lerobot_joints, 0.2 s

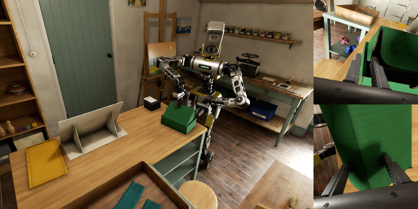R joints 94 19 -104 90 98 -79 -21, 441 -46 162, -6 0 -100, 100 0 -6, 68. L joints 55 35 -117 124 -37 -100 110, 401 114 117, 98 0 -20, 0 -100 0, 20. Torso joints 458. Base. Camera 1560 549 845, -71 -51 -48, -60 80 4
{"right_j1.pos": 94.4, "right_j2.pos": 19.5, "right_j3.pos": -103.6, "right_j4.pos": 89.9, "right_j5.pos": 97.8, "right_j6.pos": -79.0, "right_j7.pos": -21.0, "right_grip.pos": 62, "left_j1.pos": 54.9, "left_j2.pos": 35.3, "left_j3.pos": -116.7, "left_j4.pos": 123.7, "left_j5.pos": -37.0, "left_j6.pos": -99.7, "left_j7.pos": 110.1, "left_grip.pos": 18, "t1.pos": 458.3, "forward.pos": 0.0, "left.pos": 0.0, "turn_left.pos": 0.0}

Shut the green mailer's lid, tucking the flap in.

{"right_j1.pos": 94.3, "right_j2.pos": 19.5, "right_j3.pos": -103.6, "right_j4.pos": 89.8, "right_j5.pos": 98.0, "right_j6.pos": -79.1, "right_j7.pos": -21.2, "right_grip.pos": 62, "left_j1.pos": 54.2, "left_j2.pos": 41.3, "left_j3.pos": -117.1, "left_j4.pos": 126.7, "left_j5.pos": -40.3, "left_j6.pos": -97.5, "left_j7.pos": 110.4, "left_grip.pos": 18, "t1.pos": 457.8, "forward.pos": 0.1, "left.pos": 0.0, "turn_left.pos": 0.0}
